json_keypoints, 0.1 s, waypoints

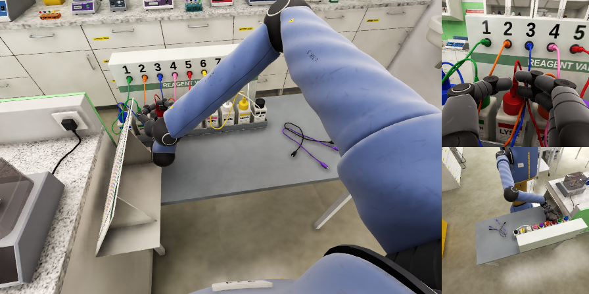R 846 56 968, 100 1 2, 1 -100 1, 4, tips 0 -16 159, 15 8 161, -15 13 160. Base. Camera 131 -23 1508, 62 -16 -77, -25 -97 0
{"arm": {"points": [726.0, 55.3, 966.0, 845.9, 68.6, 968.0, 846.1, 44.2, 968.2], "thumb": [0.0, -16.5, 158.6], "index": [15.2, 7.9, 161.2], "middle": [-15.2, 13.1, 159.9]}, "base": [0.0, 0.0, 0.000]}

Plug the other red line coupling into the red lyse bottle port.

{"arm": {"points": [724.3, 56.0, 962.2, 844.2, 67.1, 964.2, 844.3, 47.1, 964.0], "thumb": [0.0, 1.6, 147.6], "index": [15.2, -8.2, 151.2], "middle": [-15.2, -1.9, 151.9]}, "base": [0.0, 0.1, 0.000]}
